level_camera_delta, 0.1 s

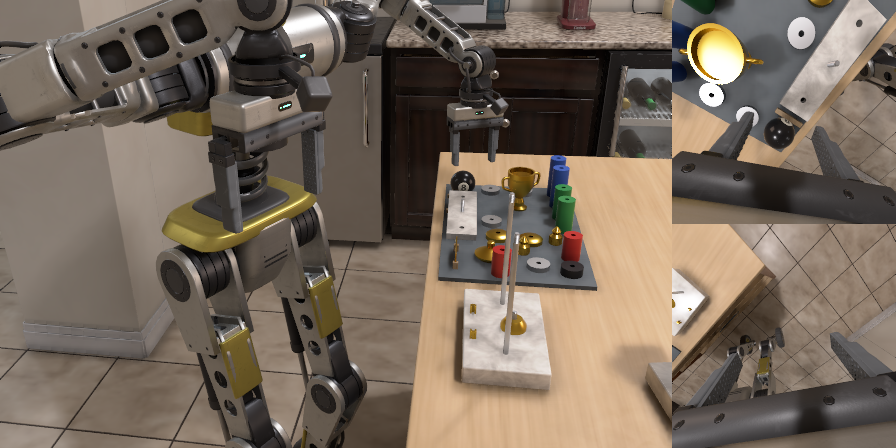R -74 302 676, 0 100 0, -65 0 -76, 110. L 286 555 1440, 1 100 -4, -98 1 -20, 73. Camera 668, -1 44 90, 100 3 0

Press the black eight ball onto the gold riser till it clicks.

R500500500 L491517538504487502500
